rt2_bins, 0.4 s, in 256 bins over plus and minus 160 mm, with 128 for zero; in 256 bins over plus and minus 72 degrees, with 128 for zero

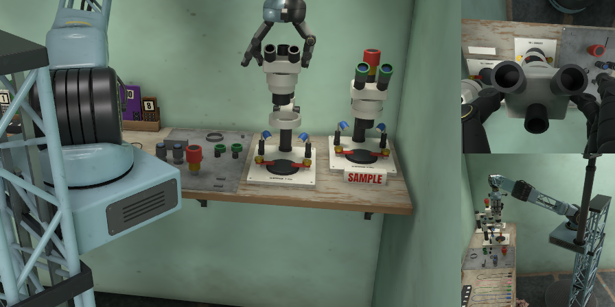R 754 161 349, 0 1 -100, -61 79 1, 96, tips 0 -62 176, 30 99 175, 0 58 178, -30 98 176. Base. Camera -305 -753 717, 62 66 -43, 73 -69 -1

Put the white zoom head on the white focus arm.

0 130 122 82 128 128 128 119 128 128 128 128 128 128 128 128 128 128 128 128 128 128 128
